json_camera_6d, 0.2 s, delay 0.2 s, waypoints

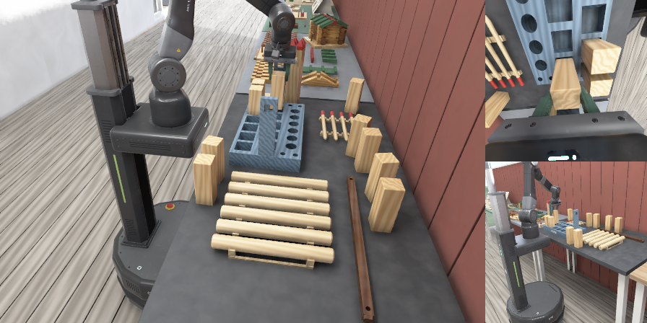R 136 -320 1293, 3 66 75, -98 -11 14, 50. Base. Camera 1454, 1 -83 -56
{"arm": {"position": [0.136, -0.320, 1.293], "rotation": [-0.178, 0.741, -0.648, -0.984, -0.114, 0.140], "gripper": 0.050}, "base": [0.000, 0.000, 0.000]}

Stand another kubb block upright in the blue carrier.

{"arm": {"position": [0.136, -0.313, 1.297], "rotation": [-0.179, 0.742, -0.646, -0.983, -0.109, 0.148], "gripper": 0.040}, "base": [0.000, 0.000, 0.000]}
